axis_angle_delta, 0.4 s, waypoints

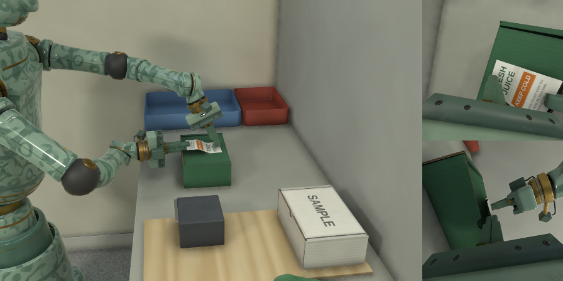R 609 -21 95, 99 13 0, 0 1 100, 0. L 711 -10 95, 40 -20 -89, -91 -8 -40, 0. Base. Camera 555 -1325 714, 9 90 -42, 99 -11 -1

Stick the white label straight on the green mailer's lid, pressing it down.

right position: -0.1 0.0 0.3; rotation: 0.36 -0.69 0.63 0.2; gripper: 1.5
left position: 0.0 0.1 -0.6; rotation: 0.17 0.69 -0.70 0.7
base: 0.0 0.0 0.0
